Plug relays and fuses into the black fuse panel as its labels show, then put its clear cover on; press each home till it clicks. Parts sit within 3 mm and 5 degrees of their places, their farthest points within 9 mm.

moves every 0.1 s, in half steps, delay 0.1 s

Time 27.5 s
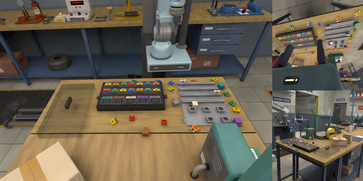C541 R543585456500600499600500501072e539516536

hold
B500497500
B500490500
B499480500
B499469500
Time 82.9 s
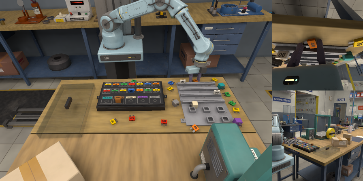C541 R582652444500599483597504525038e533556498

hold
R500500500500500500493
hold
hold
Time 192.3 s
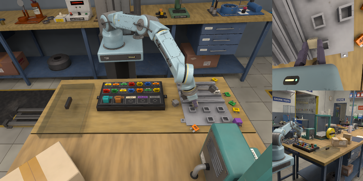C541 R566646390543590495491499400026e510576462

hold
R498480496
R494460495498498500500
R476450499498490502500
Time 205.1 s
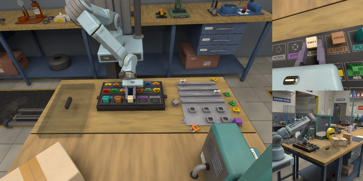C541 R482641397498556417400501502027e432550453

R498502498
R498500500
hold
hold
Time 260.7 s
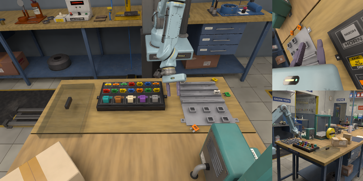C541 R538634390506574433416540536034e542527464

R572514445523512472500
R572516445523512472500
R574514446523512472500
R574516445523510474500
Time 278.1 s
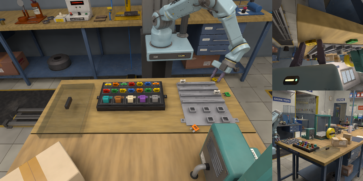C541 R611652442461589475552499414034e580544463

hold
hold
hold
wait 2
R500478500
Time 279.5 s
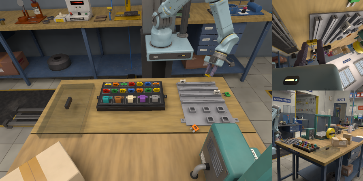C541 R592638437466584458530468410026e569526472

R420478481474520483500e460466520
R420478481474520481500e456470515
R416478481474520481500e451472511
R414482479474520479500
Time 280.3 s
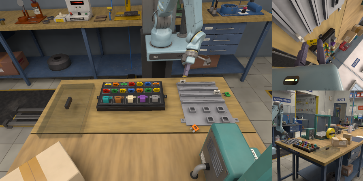C541 R554630428475573437490433427026e545516476

R404486476479518474500
R404486478479518474500
R402486480479518474500
R397488483481518474500
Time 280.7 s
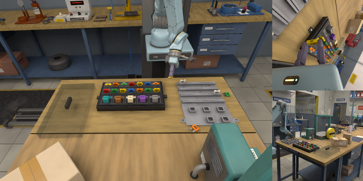C541 R533627423479567429466427441026e525516477

R395488489481516472500
R400492499481516472500
R399496507483516470500
R402500510485516470500
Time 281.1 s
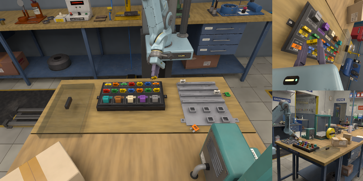C541 R510625422483561423444430456026e502518484

R404500510485516470500
R408500510485516468500
R408502510487516468500
R411502509487514468500
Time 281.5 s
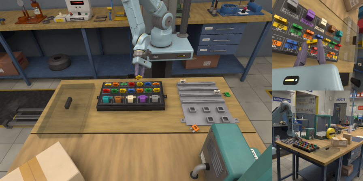C541 R489625425487556418424442472026e481523496

R417502507489514469500
R415504509489514467500
R419506507491514467500
R419508506491514467500
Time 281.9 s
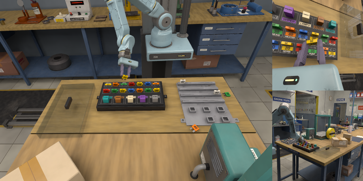C541 R470626426492553415409461485026e463531512

R423506504491514467500
R421508504494514465500
R427512504493514467500
R447526504493514469500
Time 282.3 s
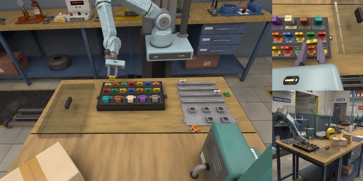C541 R453628427495550413401485497026e450545529

R469540505495510471500
R488538503498506484500
R496528502499502494500
R502514498
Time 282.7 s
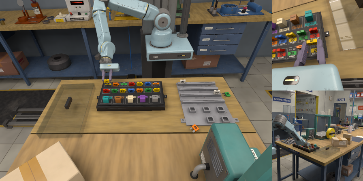C541 R449636428498548412400499502026e443558534

R500504500
hold
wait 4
R500502500
R498504502
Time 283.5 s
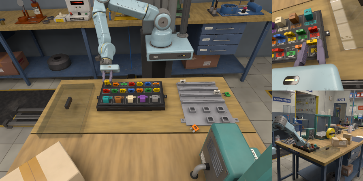C541 R449636428498548412400499502026e443558534

R498508502
R498510502
R500510500
R500508500
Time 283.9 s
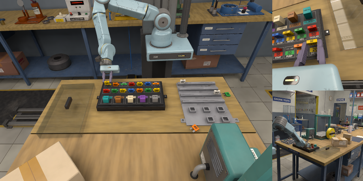C541 R448638428498548412400499502026e442560534

R500510500
R500512500
R500514500
R500514500
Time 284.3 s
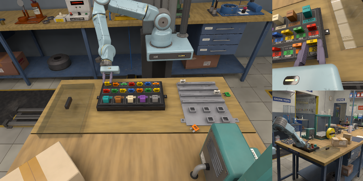C541 R449639429498547412400499502026e441562534

R500518500
R500520498
R500514498
hold
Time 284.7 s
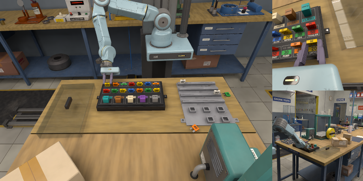C541 R449641429498547412400499502026e441563534

hold
R500508498
R500504498504500500510
R498504500504500500503
hold
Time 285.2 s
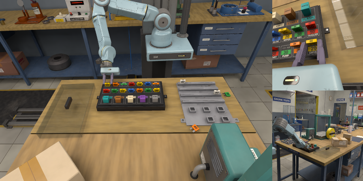C541 R448641429498548412400499502035e441563534

R500498500
hold
hold
hold
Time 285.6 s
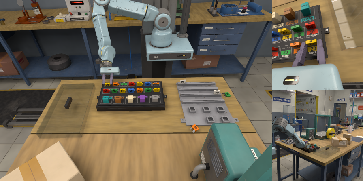C541 R448641429498548412400499502030e441562533

R500490500
R500480500
R502472500e510474503
R502468500500500500505e512468501
R514472497506496501500
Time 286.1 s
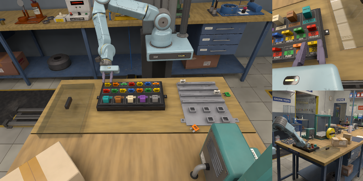C541 R448636429498548412400499502030e443557534

R533484495514490503500
R559492492520484504500
R581494491524480505500
R590496489526478505500
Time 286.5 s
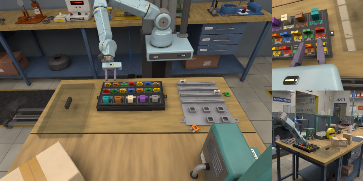C541 R458633427504558418400497493035e450545525

R592498490525476507500
R590498489526476505500
R590498489526476505500
R590498489522474504500
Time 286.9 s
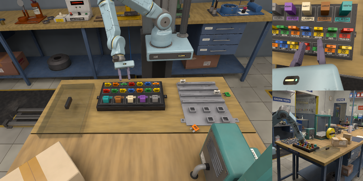C541 R478632425515573433403496474035e463533510

R592500490522472504500
R590500489521472506500
R590500487519472506500
R592500490517472508500e554486447
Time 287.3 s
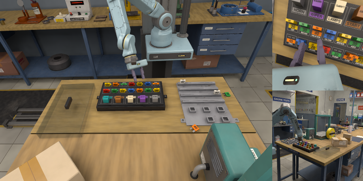C541 R498632422524583450411497454035e475527497

R589502491517470510500e556488448
R592504490517470510500e564488444
R590504489515470512500e568490445
R592504490513470513500
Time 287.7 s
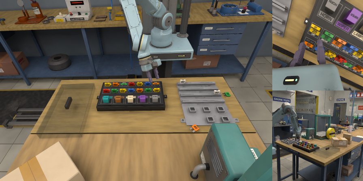C541 R518633420527590466424499435035e489524486

R592504490510472515500
R588504489510472517500
R592504490510472519500
R592506488508474521500
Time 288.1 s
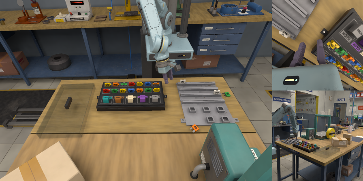C541 R538634418522595479440496420035e508523475

R592506490506474523500e598502464
R590506489506474523500
R588506489505476525500
R592506490505476525500
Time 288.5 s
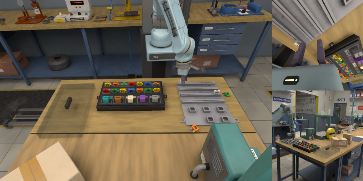C541 R559635416508599487458492409035e530524468

R592506490505478525500
R590506489505478527500e593528480
R592508490507478527500
R590508489507480527500
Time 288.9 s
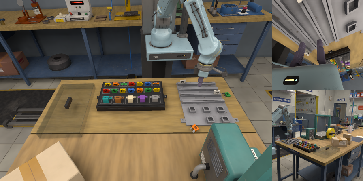C541 R576636414493599491474489404035e546528464

R592508490507480529500
R592508490507480529500
R590510489507480527500
R590518489507480527500
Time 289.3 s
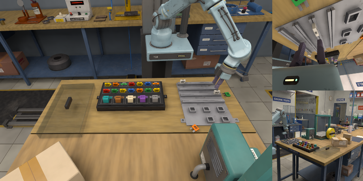C541 R597638412473596494492492401035e567538461

R585528491507482527500e593586496
R567536493508486523500
R541536494506490517500
R520522498503494508500
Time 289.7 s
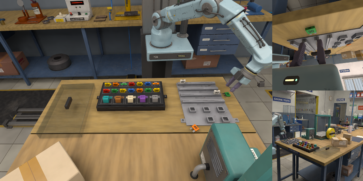C541 R615644409455589496507499400035e590559461

hold
hold
hold
hold
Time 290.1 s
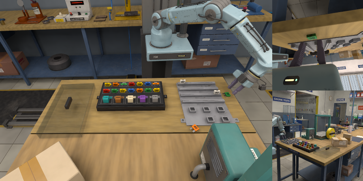C541 R617646409453588496509500400035e591561461

hold
R494512499
R490522499500502498500
R490522499
R492518499
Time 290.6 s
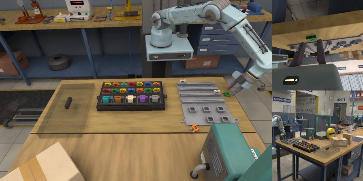C541 R616649409453588496508500400035e590561460

R494514501
R496510500
hold
hold
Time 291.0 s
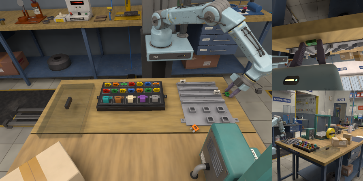C541 R615652409453588496508500400035e590563459

R500500500500500500482
hold
hold
hold
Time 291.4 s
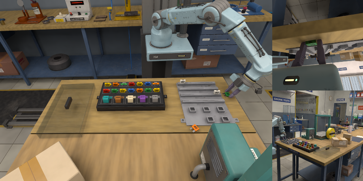C541 R615652409453588496508500400027e590563459

hold
hold
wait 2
R500476500
R498452500500500498500
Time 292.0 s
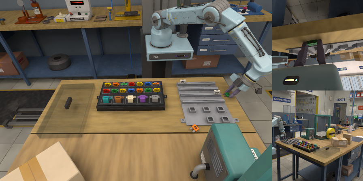C541 R615650409453588496508500400026e590561460

R486434503495508487500
R467434505492516477500
R441452508491518473500
R422476512491520471500e397420501
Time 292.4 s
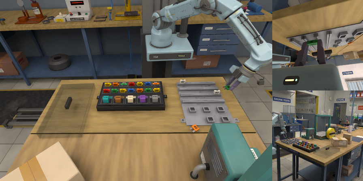C541 R608637410466594495498494400026e578545461

R412488511491522469500e391432501
R410488511493522469500e395440507
R414488513493522471500e400448514
R414490511493524471500
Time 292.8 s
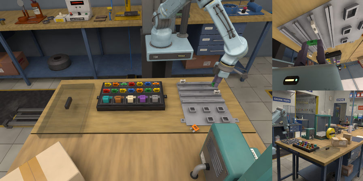C541 R588635413487599493480490403026e555531463

R412490511495524471500
R414490511495524471500
R412492511493524473500
R412492511493524473500
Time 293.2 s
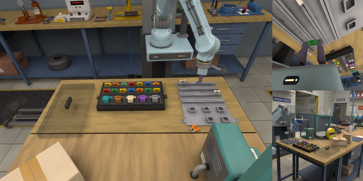C541 R569633415506599488460492409026e534524468

R412492511495526475500
R414492511495528475500e400492530
R414492511492528477500e400494534
R412492513490528479500e405496538
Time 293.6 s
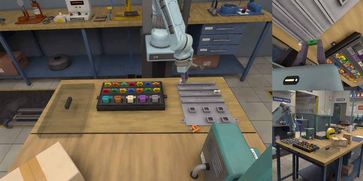C541 R550631417521596480441496419026e513521475

R412492513490530481500
R414494511490530483500
R412494511488532485500
R412494511485532486500
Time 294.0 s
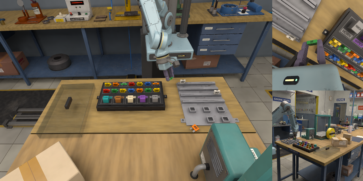C541 R530629420527590466423499436026e496520485

R414494511483532488500
R414494511481530490500
R414496511481530494500
R412500513479530494500
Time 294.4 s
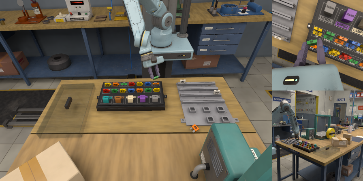C541 R511628422524582448410498456026e483521496

R414502511479530494500
R414502511476528495500
R412502511474528495500
R412502513474528495500
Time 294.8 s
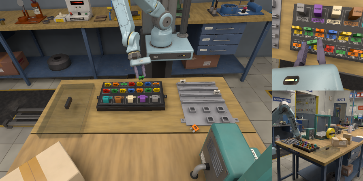C541 R491628425513570430403496477026e470527506

R412504511474526495500e427552563
R419506509472524495500e425562564
R435508509470522495500e436564552
R459512506474520495500
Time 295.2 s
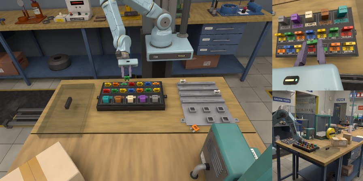C541 R474629427502554416400497496026e455539519

R480530502484512496500
R494544501
R500532500
R502510500500500500500
